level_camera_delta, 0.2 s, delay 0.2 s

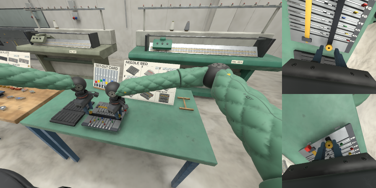R -145 507 432, 0 100 0, -46 0 -89, 24. L -357 500 475, 0 100 0, -18 0 -98, 36. Base. Head 12 37. Camera 588, 0 60 80, 100 0 0

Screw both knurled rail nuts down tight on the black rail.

R499506500500500500477 L500500500 B500500500
